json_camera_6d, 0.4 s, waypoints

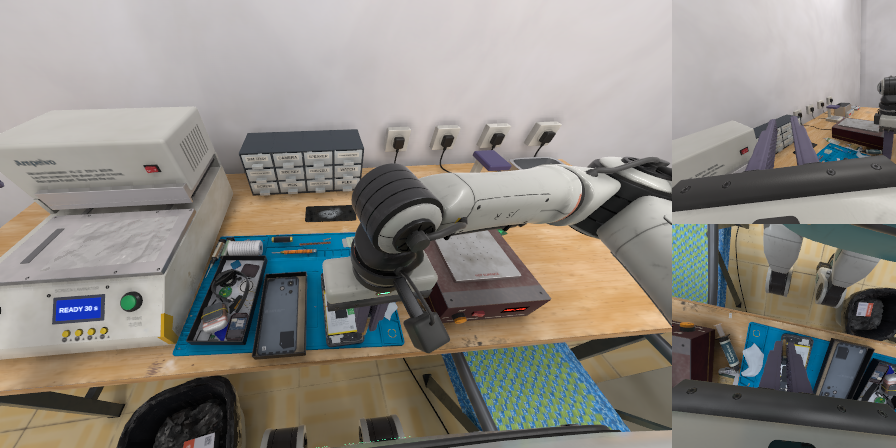R 51 167 380, 0 70 72, -99 11 -10, 9. L -370 -50 228, 62 -57 54, 79 44 -43, 24. Base. Head -5 46. Camera 483, 0 -70 -72
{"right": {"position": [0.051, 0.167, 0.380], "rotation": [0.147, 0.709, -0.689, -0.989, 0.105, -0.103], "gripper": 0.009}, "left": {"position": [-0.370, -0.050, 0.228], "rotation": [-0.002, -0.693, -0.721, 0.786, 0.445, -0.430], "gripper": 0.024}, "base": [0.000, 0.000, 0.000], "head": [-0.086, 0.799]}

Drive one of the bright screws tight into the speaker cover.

{"right": {"position": [0.050, 0.168, 0.381], "rotation": [0.774, 0.454, -0.441, -0.633, 0.554, -0.541], "gripper": 0.000}, "left": {"position": [-0.370, -0.050, 0.228], "rotation": [-0.002, -0.693, -0.721, 0.786, 0.445, -0.429], "gripper": 0.024}, "base": [0.000, 0.000, 0.000], "head": [-0.086, 0.798]}
